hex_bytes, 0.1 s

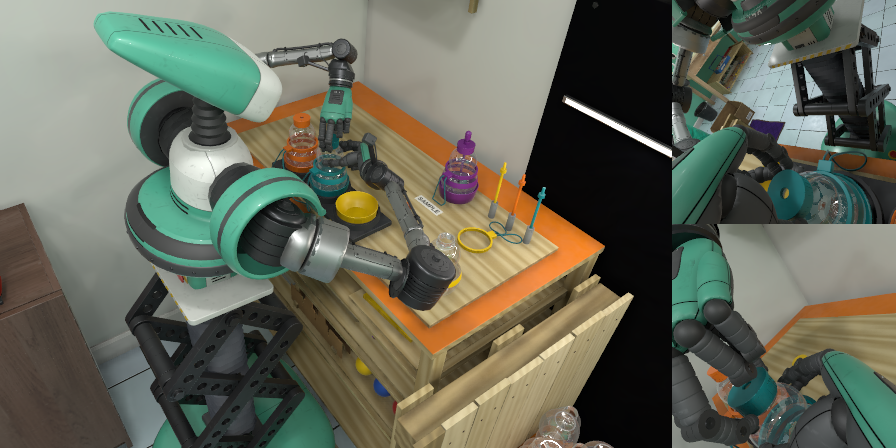R 8 838 1215, -85 34 40, 43 0 90, 59, tips 15 12 125, 23 87 127, 6 86 125, -10 42 56, -22 42 51. L -2 795 1218, 0 100 0, 20 0 98, 50, tips 14 -13 125, 24 -77 125, 7 -77 125, -10 -42 58, -22 -41 53. Base. Camera 1848, 1 66 75, 100 -2 0

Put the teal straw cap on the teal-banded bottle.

80080080080080080089A8008008008008008008008008008008008008008008007F87FB7FB7FC8045C575A80C7E280080080080080080080080080981A806809818800800800
